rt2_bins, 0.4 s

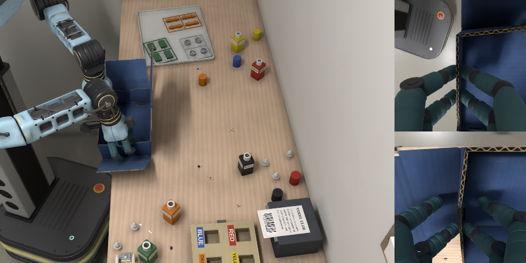R 426 -68 869, 16 7 -98, -38 93 0, 41, tips 18 -29 131, 19 29 131, -19 8 130, -19 -6 129. L 299 45 870, 2 0 -100, 93 37 2, 0, tips 18 5 130, 19 -7 130, -19 -7 131, -19 5 130. Base. Camera 869 -771 1903, -20 61 -77, 95 31 0

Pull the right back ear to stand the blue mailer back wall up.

0 125 127 122 128 128 128 161 128 128 128 128 128 128 128 128 128 128 128 128 128 128 128 128 128 128 255 128 128 128 128 128 128 128 128 128 128 128 128 128 128 128
